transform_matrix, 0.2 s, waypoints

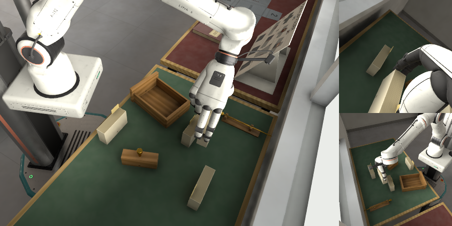R 659 -148 940, 4 3 -100, -36 -93 -4, 118, tips 21 -2 177, 34 136 178, 9 137 178, -14 59 80, -31 59 72. Base. Camera 533 -635 1567, -2 62 -79, 99 11 7
matrix: 0.933 -0.357 0.039 0.659 -0.358 -0.933 0.026 -0.148 0.027 -0.038 -0.999 0.940; gripper: 0.118; thumb: 0.021 -0.002 0.177; index: 0.034 0.136 0.178; middle: 0.009 0.137 0.178; ring: -0.014 0.059 0.080; little: -0.031 0.059 0.072
base: 0.000 0.000 0.000

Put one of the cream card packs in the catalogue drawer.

matrix: 0.914 -0.406 0.027 0.617 -0.406 -0.913 0.037 -0.110 0.010 -0.045 -0.999 0.946; gripper: 0.103; thumb: 0.022 0.025 0.178; index: 0.033 0.121 0.180; middle: 0.009 0.124 0.178; ring: -0.015 0.062 0.079; little: -0.030 0.059 0.072
